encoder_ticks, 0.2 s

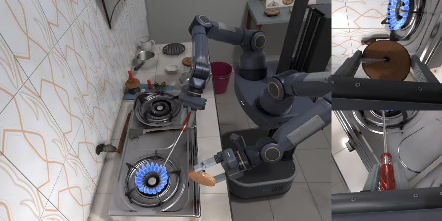R joints -19 69 51 75 98 -47 35, 504 271 196, 37 51 -78, 81 -59 0, 25. L joints 103 34 67 105 84 14 -56, 485 546 227, 94 6 -35, -35 1 -94, 92. Torso joints 480. Base. Camera 569 955 932, 1 -73 -69, -99 8 -11
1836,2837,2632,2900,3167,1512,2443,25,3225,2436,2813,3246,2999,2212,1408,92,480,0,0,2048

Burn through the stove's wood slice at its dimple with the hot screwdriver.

1836,2837,2632,2901,3166,1514,2444,0,3225,2436,2813,3246,2999,2212,1408,82,480,0,0,2048
